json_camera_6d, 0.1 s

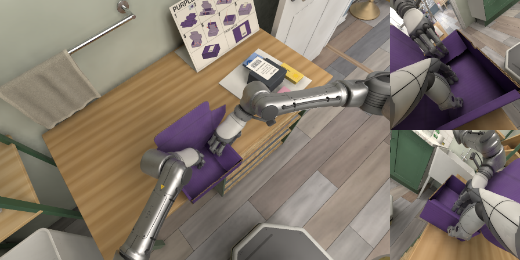R 112 64 822, -4 53 85, -80 49 -34, 41, tips 14 24 133, 25 81 135, 6 83 134, -11 79 131. L -13 151 828, 0 50 86, -77 55 -32, 45, tips 14 -20 134, 25 -82 136, 6 -81 135, -11 -82 131. Base. Camera 1627, -9 -44 -89
{"right": {"position": [0.112, 0.064, 0.822], "rotation": [0.600, 0.690, -0.405, -0.799, 0.494, -0.342], "gripper": 0.041, "thumb": [0.014, 0.024, 0.133], "index": [0.025, 0.081, 0.135], "middle": [0.006, 0.083, 0.134], "ring": [-0.011, 0.079, 0.131]}, "left": {"position": [-0.013, 0.151, 0.828], "rotation": [0.633, 0.669, -0.390, -0.774, 0.546, -0.319], "gripper": 0.045, "thumb": [0.014, -0.020, 0.134], "index": [0.025, -0.082, 0.136], "middle": [0.006, -0.081, 0.135], "ring": [-0.011, -0.082, 0.131]}, "base": [0.000, 0.000, 0.000]}

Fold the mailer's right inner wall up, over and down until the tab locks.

{"right": {"position": [0.112, 0.063, 0.824], "rotation": [0.601, 0.690, -0.403, -0.798, 0.495, -0.342], "gripper": 0.036, "thumb": [0.014, 0.026, 0.133], "index": [0.025, 0.076, 0.135], "middle": [0.006, 0.080, 0.135], "ring": [-0.011, 0.078, 0.131]}, "left": {"position": [-0.012, 0.159, 0.837], "rotation": [0.629, 0.670, -0.393, -0.777, 0.529, -0.342], "gripper": 0.050, "thumb": [0.014, -0.021, 0.134], "index": [0.027, -0.092, 0.136], "middle": [0.006, -0.082, 0.135], "ring": [-0.011, -0.082, 0.131]}, "base": [0.000, 0.000, 0.000]}
